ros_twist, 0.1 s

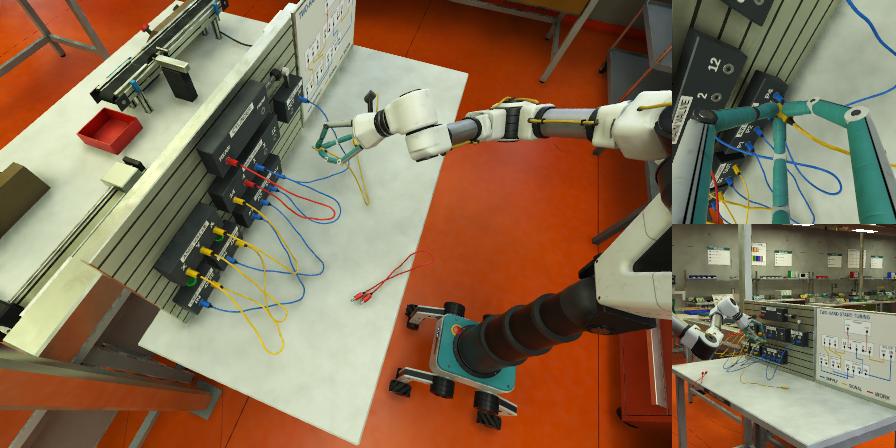R 698 -204 214, 72 -4 -70, -69 3 -72, 8, tips 0 -13 200, 9 -1 196, -9 -1 196. Base. Camera 484 374 899, 14 -47 -87, -95 -31 2

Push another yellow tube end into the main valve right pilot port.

twist: {linear: {x: 0.181, y: -0.005, z: 0.006}, angular: {x: 0.00, y: 0.00, z: 0.00}}
gripper: {position: 0.010}
thumb: {thumb_x: 0.000, thumb_y: 0.000, thumb_z: 0.000}
index: {index_x: 0.000, index_y: 0.000, index_z: 0.000}
middle: {middle_x: 0.000, middle_y: 0.000, middle_z: 0.000}
cmd_vel: {linear: {x: 0.000, y: 0.000}, angular: {z: 0.00}}
